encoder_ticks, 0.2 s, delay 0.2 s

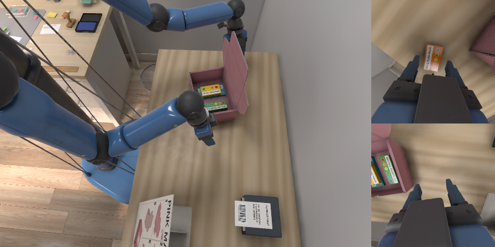R joints -14 2 115 -1 -103 5, 478 -122 862, 26 4 -97, 15 -99 0, 64. L joints 15 33 56 14 -86 -77, 632 307 780, 11 -22 -97, -88 -47 0, 68. Torso joints 659. Base. Camera 430 -447 1591, -4 45 -89, 100 -1 -5
1889,2076,3360,2032,879,2104,64,2216,2423,2687,2204,1067,1170,68,659,0,0,2048

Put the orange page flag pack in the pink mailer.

1888,2076,3360,2032,879,2104,64,2218,2437,2615,2207,1121,1150,40,659,0,0,2048
